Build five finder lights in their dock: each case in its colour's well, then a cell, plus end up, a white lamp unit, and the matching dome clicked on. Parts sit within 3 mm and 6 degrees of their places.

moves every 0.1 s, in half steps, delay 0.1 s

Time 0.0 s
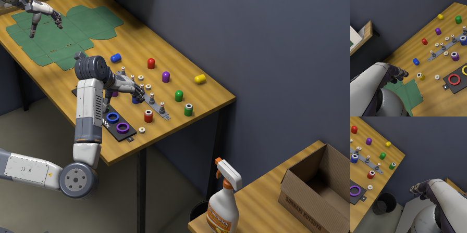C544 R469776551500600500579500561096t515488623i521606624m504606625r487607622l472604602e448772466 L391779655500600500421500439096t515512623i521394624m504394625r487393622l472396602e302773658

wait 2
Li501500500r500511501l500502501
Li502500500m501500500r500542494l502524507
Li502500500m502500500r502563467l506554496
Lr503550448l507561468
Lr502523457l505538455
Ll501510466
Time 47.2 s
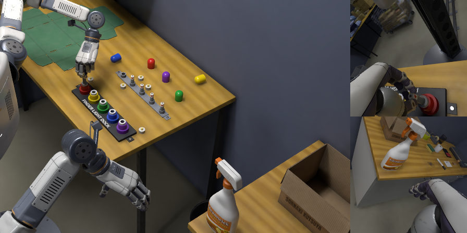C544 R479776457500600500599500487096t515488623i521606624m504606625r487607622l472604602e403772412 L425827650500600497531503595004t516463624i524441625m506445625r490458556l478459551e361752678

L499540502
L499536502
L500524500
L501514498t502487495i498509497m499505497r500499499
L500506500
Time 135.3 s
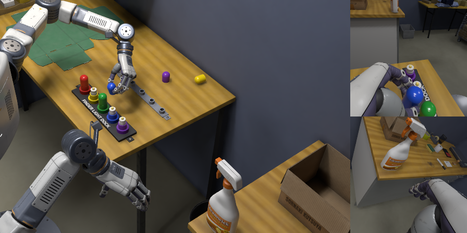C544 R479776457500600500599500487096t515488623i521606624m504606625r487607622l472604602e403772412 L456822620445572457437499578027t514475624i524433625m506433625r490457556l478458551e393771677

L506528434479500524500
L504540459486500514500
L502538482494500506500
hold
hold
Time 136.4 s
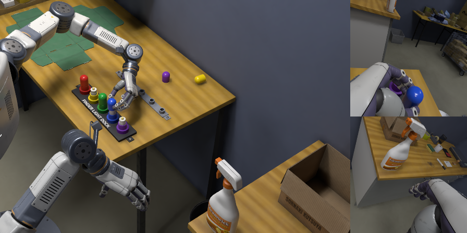C544 R479776457500600500599500487096t515488623i521606624m504606625r487607622l472604602e403772412 L457829609435557450438498578027t514475624i524433625m506433625r490457556l478458551e402776674

L500522500
L500518500
L500514500
L500512500
L500510500
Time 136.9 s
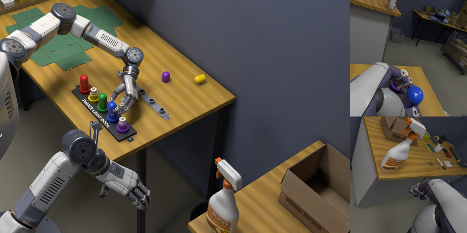C544 R479776457500600500599500487096t515488623i521606624m504606625r487607622l472604602e403772412 L457834609435557450438498578027t514475624i524433625m506433625r490457556l478458551e403778674

L500506500
hold
Lt502480495
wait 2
Lt501490498i499506499m500504499
Lt500500499i500500501m500501500
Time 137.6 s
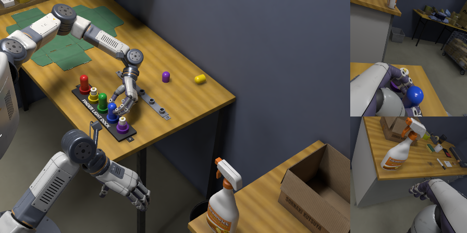C544 R479776457500600500599500487096t515488623i521606624m504606625r487607622l472604602e403772412 L457835609435557450438498578027t514476624i524433625m506433625r490457556l478458551e403778673

Lt500502500i500498500m500498500
Lt500504500i500496500m500496500
Li500496499m500496500
Li500496500m500497500
Li500497500m500498500r500501502l500500503
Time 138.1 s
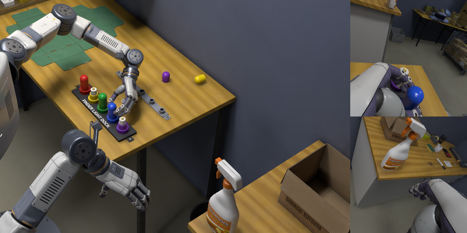C544 R479776457500600500599500487096t515488623i521606624m504606625r487607622l472604602e403772412 L457835609435557450438498578036t514480624i524429625m506429625r490457556l478458551e403778673

Lr500502506l501502505
L500488500t501503500i500496500m500496500r500501504l501503504
L501466503r500503504l501502504
L513446517506498496500r500502503l500501504
L532438543513496488500r500501503l500500503
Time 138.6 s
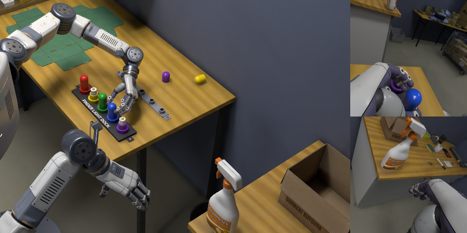C544 R479776457500600500599500487096t515488623i521606624m504606625r487607622l472604602e403772412 L457831609435557450438498578043t515483624i524424626m506425625r490460562l479461557e402778674

L550450569520494479500m500499500r500500502
L565476587526492473500r500500502
L570502595527490471500r500500502
L572512596528490469500r500499501e514494496
L570518595529492472500r500499501e517494493
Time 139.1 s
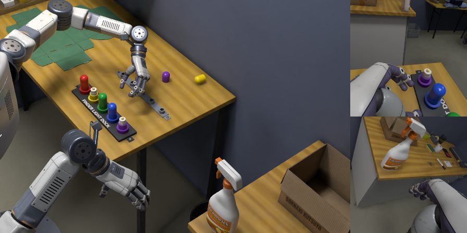C544 R479776457500600500599500487096t515488623i521606624m504606625r487607622l472604602e403772412 L473826630453578460431496573044t515483624i524424626m506423625r490461566l478461559e402774675

L570518595530492470500e522494493
L570520597530490470500
L570518597530490470500
L570518595530490470500
L570520595530492470500
